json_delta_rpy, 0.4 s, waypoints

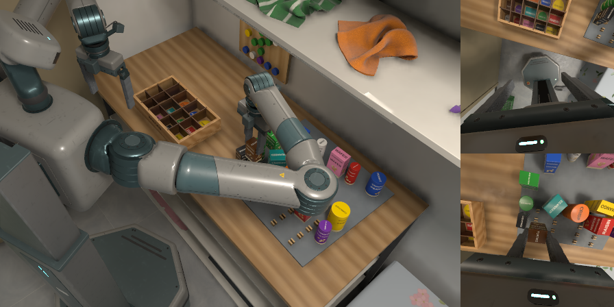R 437 -403 173, 0 0 -100, -41 -91 0, 46. L 284 11 339, 0 0 -100, 0 -100 0, 128. Base. Camera -333 -711 1177, 55 28 -79, 46 -89 0

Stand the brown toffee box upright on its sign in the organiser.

{"right": {"position": {"x": 45.7, "y": 154.7, "z": 16.1}, "rotation": {"roll": -0.1, "pitch": 0.2, "yaw": 27.2}, "grip": 0.33}, "left": {"position": {"x": 0.4, "y": -0.1, "z": -0.1}, "rotation": {"roll": -0.1, "pitch": 0.0, "yaw": 0.0}}, "base": {"forward": 0.1, "left": 0.0, "turn_left": 0.0}}
